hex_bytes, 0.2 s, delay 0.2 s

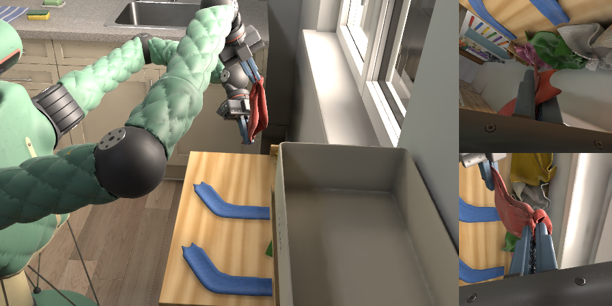R 77 524 1128, 45 88 13, 85 -47 26, 4. L 75 750 1175, 21 58 -79, 87 26 42, 4. Camera 933, 1 56 83, 100 -3 0

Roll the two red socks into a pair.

82384082583E8177D9FC27D67FD7FF7277B2948FF3
